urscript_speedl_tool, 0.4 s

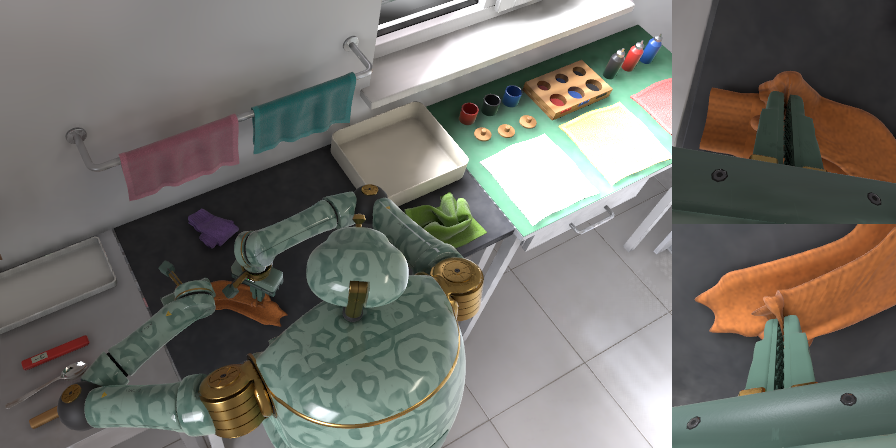R -99 1403 730, 0 100 -1, -90 0 45, 3. L -278 1401 723, -29 82 48, 86 0 52, 4. Base. Camera 1451, 5 83 56, 100 -6 0

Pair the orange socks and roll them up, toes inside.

speedl(in_tool([0.010, -0.009, 0.020, 0.00, 0.00, 0.00]), a=5) # right
rq_move(253) # right
speedl(in_tool([-0.025, -0.005, 0.008, -0.02, 0.01, -0.01]), a=5) # left
rq_move(251) # left
set_base([0.000, 0.000, 0.000])
